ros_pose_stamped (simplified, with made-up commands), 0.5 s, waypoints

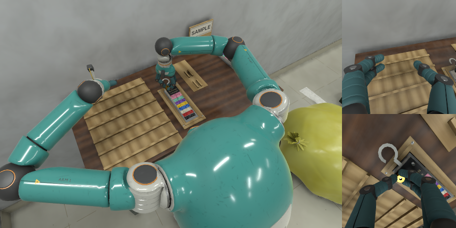R 502 -83 57, 0 0 -100, -74 -67 0, 4, tips 0 -11 144, 12 7 145, -12 13 146. L 558 193 185, 72 -23 -65, -30 -95 0, 63, tips 0 41 146, 12 -40 147, -12 -40 146. Base. Camera -96 240 811, 49 -28 -83, -53 -85 -3
right_pose: {position: {x: 0.5018, y: -0.0834, z: 0.0572}, orientation: {x: 0.914, y: -0.406, z: 0.001, w: 0.002}}
right_gripper: {position: 0.0037}
right_thumb: {thumb_x: 0.0000, thumb_y: -0.0108, thumb_z: 0.1439}
right_index: {index_x: 0.0115, index_y: 0.0070, index_z: 0.1446}
right_middle: {middle_x: -0.0115, middle_y: 0.0129, middle_z: 0.1461}
left_pose: {position: {x: 0.5585, y: 0.1932, z: 0.1849}, orientation: {x: 0.898, y: -0.139, z: 0.413, w: 0.066}}
left_gripper: {position: 0.0635}
left_thumb: {thumb_x: 0.0000, thumb_y: 0.0409, thumb_z: 0.1455}
left_index: {index_x: 0.0115, index_y: -0.0397, index_z: 0.1465}
left_middle: {middle_x: -0.0115, middle_y: -0.0397, middle_z: 0.1465}
base: {forward: 0.0000, left: 0.0000, turn_left: 0.000}

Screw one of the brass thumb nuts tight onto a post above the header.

right_pose: {position: {x: 0.4998, y: -0.0845, z: 0.0573}, orientation: {x: 0.741, y: -0.672, z: 0.001, w: 0.002}}
right_gripper: {position: 0.0000}
right_thumb: {thumb_x: 0.0000, thumb_y: 0.0130, thumb_z: 0.1311}
right_index: {index_x: 0.0115, index_y: -0.0048, index_z: 0.1386}
right_middle: {middle_x: -0.0115, middle_y: -0.0111, middle_z: 0.1341}
left_pose: {position: {x: 0.5580, y: 0.1930, z: 0.1851}, orientation: {x: 0.897, y: -0.139, z: 0.414, w: 0.066}}
left_gripper: {position: 0.0636}
left_thumb: {thumb_x: 0.0000, thumb_y: 0.0411, thumb_z: 0.1455}
base: {forward: -0.0007, left: 0.0004, turn_left: 0.000}
